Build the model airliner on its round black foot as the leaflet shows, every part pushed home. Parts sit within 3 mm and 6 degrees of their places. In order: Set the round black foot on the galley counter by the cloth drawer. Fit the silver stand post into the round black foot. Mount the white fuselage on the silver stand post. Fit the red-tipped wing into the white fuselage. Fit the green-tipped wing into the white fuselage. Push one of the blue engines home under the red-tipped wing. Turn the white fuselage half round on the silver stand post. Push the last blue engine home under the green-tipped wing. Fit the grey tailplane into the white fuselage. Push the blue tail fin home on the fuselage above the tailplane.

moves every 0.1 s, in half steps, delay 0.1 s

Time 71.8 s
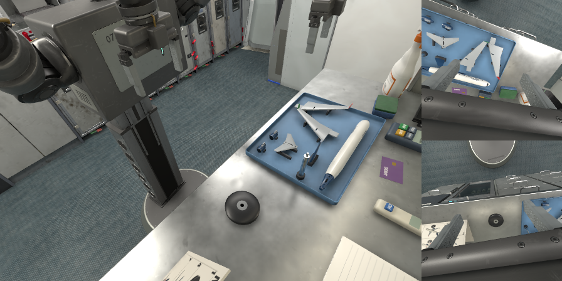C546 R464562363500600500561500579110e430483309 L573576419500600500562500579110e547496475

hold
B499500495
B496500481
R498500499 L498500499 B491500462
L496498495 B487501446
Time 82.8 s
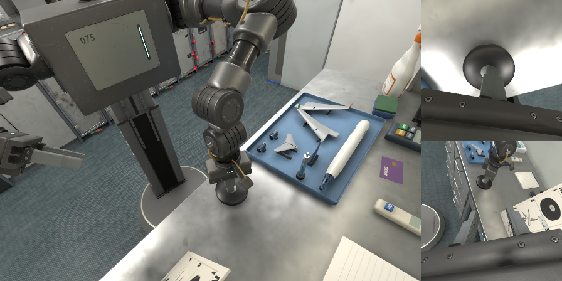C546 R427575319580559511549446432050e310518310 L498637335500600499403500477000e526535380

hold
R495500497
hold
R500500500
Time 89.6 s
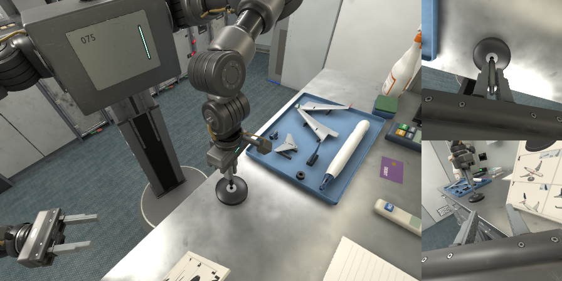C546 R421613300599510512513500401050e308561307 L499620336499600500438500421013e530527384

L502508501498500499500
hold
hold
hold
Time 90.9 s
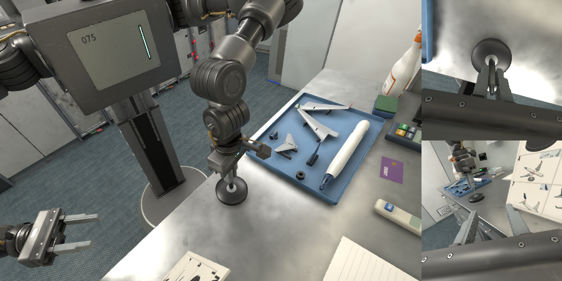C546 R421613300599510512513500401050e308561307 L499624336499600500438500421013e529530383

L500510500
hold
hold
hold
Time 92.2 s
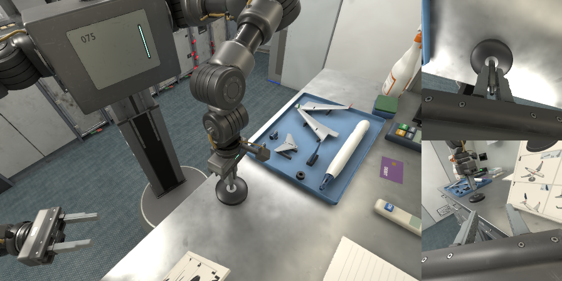C546 R421613300599510513513499401050e308561307 L499627336500600499439500421013e529533382

L500510500e498498499
L500504500
L500498500
hold
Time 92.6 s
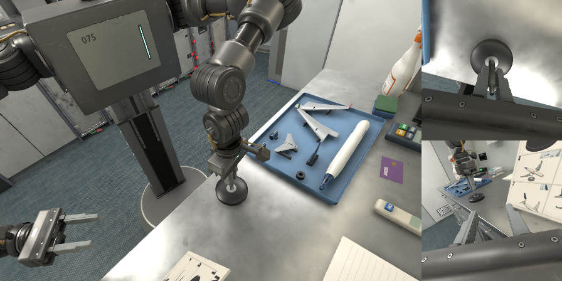C546 R421613300599510512513500401050e308561307 L499627336500600500438500421013e529531383

hold
hold
L500498500500500500522
hold
hold
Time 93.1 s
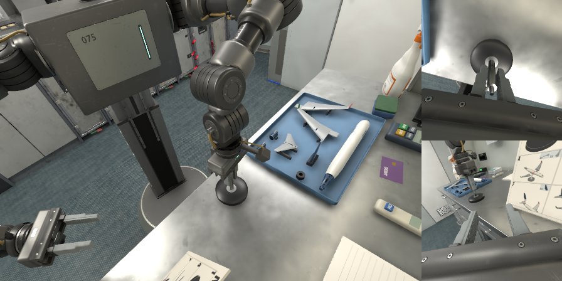C546 R421613300599510512513500401050e308561307 L499627336500600500438500421017e529531383

hold
L499494502
L499482502
L500458500
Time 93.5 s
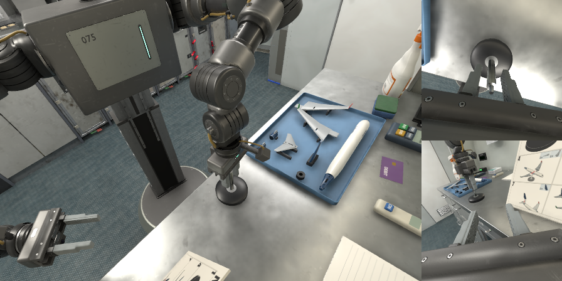C546 R422613300599510512513500401050e308561307 L499626336500600500438500421035e529531383

L500430500
L513418505500494500500
L538426513500482500500
L573446520500466500511
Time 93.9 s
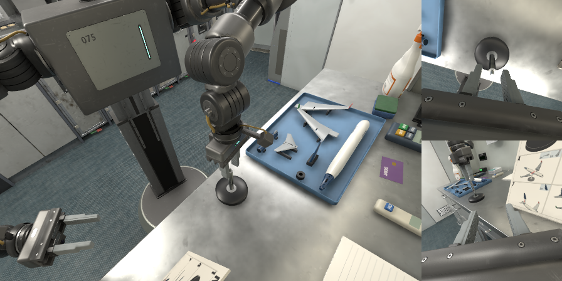C546 R421613300599510513513500401050e308561307 L500614336500600500440500420035e529524385

L607466529502452501500e549474557
L628478536502444501500e551472566
L636484538500440500500e552480568
L634484537498438499500e550494565
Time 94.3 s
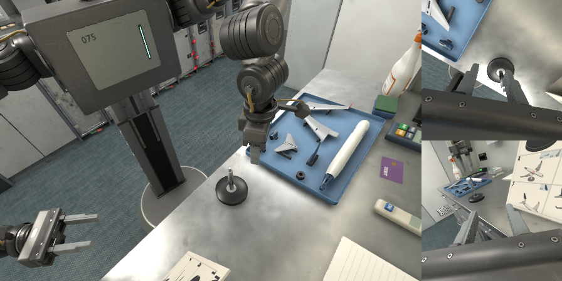C546 R422613300599510513513500401050e308561307 L517607341500600500464500407046e538518395

L635488540500438500500e547504561
L633496539500438500500
L632514538500440500500
L628536536501442498500
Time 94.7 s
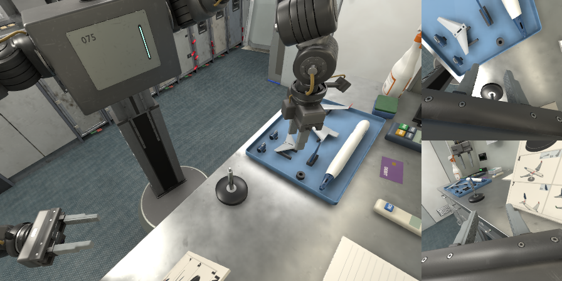C546 R421613300599510512513500401050e308561307 L546605349499600499509499400046e547518407

L626552535501442498500
L623560533501444498500
L620562534498444499500
L615558531498446499500
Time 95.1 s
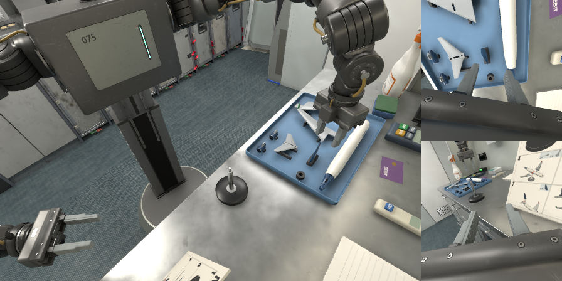C546 R422613300599510512513500401050e308561307 L570615355500600500545500411046e553527412

L604552530499452497500
L581542522499462497500
L554530513501474498500
L528516506500486500500
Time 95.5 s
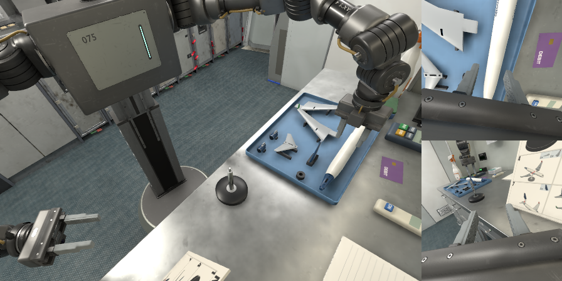C546 R422613300599511512513500401050e308561307 L589624361500600499570499429046e554537411

L512506502
hold
hold
hold
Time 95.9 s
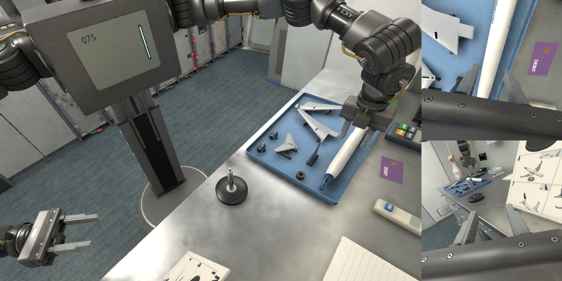C546 R421613300599510512513500401050e308561307 L591626362500600500573500431046e553540409

L498514499
L498528499
L497546501
L500550500
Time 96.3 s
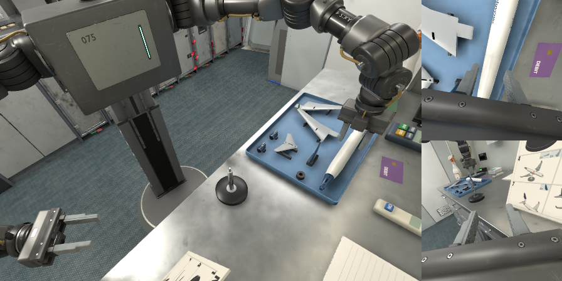C546 R421613300599510513513500401050e308561307 L591629361500600500573499431046e554541409

L499550502
R500500500 L500538500
L500522500
hold
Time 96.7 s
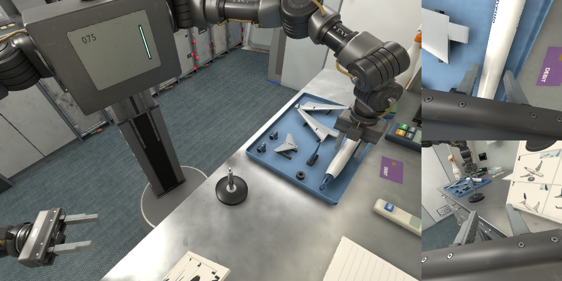C546 R422613300599510512513500401050e308561307 L591638361500600500573500431046e553547408

hold
hold
L502500501500500500460
L500500500500500500460
L500500500500500500460
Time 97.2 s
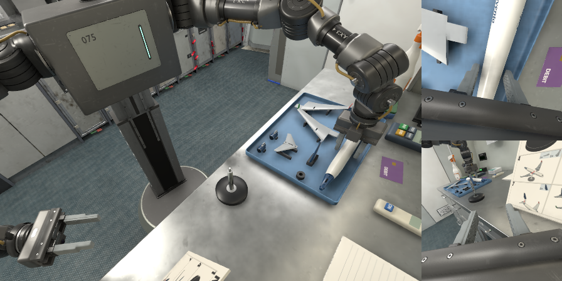C546 R422613300599510512513500401050e308561307 L591638361500600499573499431045e553548407

L500500500500500500466
hold
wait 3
L499488502
L497474501
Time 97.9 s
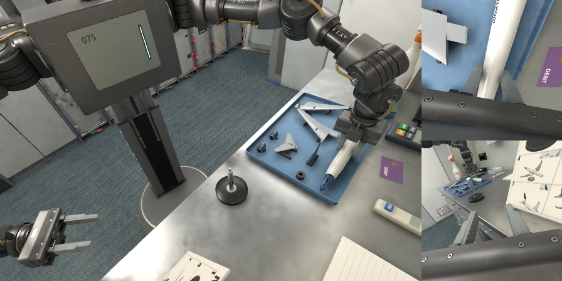C546 R422613300599510512513500401050e308561307 L591638361500600500573500431034e553548407

L492450498500498500500
L480430494500496500500
L459408487500492500500
L437396482502488501500e500424521
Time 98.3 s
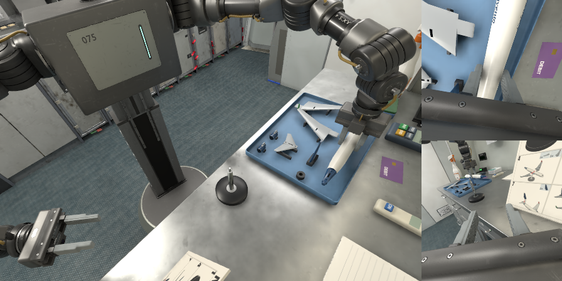C546 R422613300599510513513500401050e308561307 L590630361500600499573499432034e554543409

L423392479502486501500e493414517
L416400476499486502500e485410510
L406422473499484502500e482426504
L396444470499482502500e480442496
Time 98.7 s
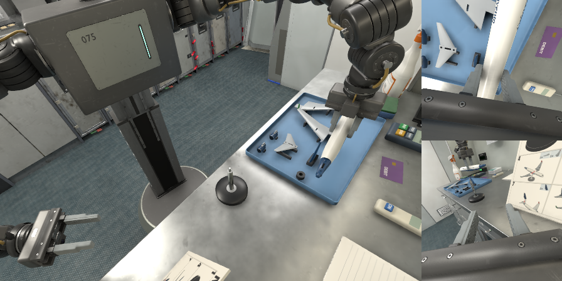C546 R422613300599510513513500401050e308561307 L574609356500600499580499439034e553527413

L384468468502480501500e477460483
L375486463502480501500e476476474
L368498462500480500500e469478464
L368500462499478502500e465480459
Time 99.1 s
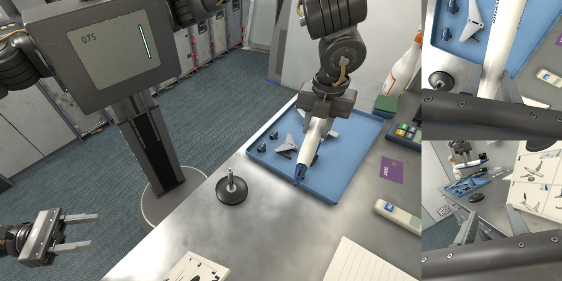C546 R422613300599510513513500401050e308561307 L552603350501600500587499450034e549519411

L370498463499478502500
L368498462499478502500
L368500462500480500500e450494440
L368500462500480500500e438484438
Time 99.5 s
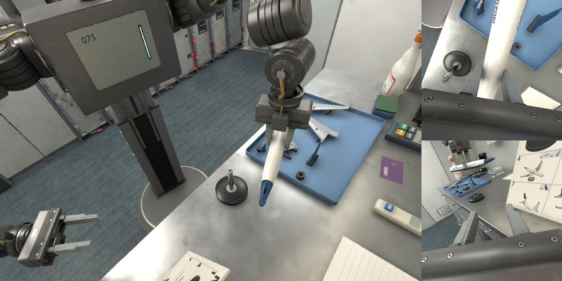C546 R421613300599510512513500401050e308561307 L527603343501600499593499463034e542516402

L368500462500478500500e432484437
L376500464499478502500e434496440
L406510473499484502500
L447522485
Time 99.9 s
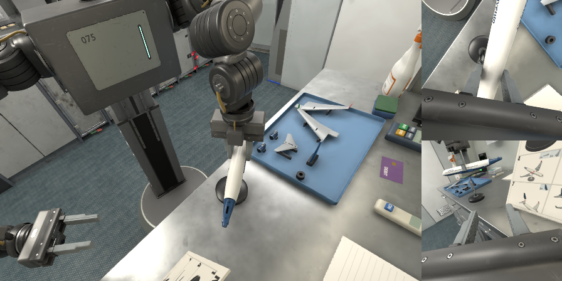C546 R421613300599510513513500401050e308561307 L503603336501600499597499477034e530514390

L482528495
L498526499500498500500
L502516501
L499506502500500500500
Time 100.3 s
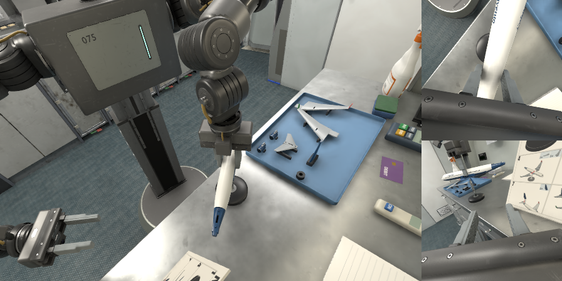C546 R422613300599511512513500401050e308561307 L499609335500600500598499479034e527518386

hold
hold
hold
hold
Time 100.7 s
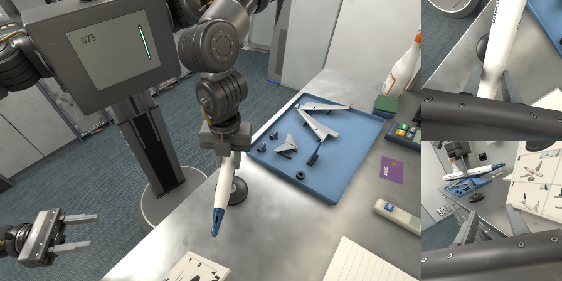C546 R421613300599510512513500401050e308561307 L498609335500600499598499479034e527518386

hold
L500498500
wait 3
L503502504502500501500
L503504508
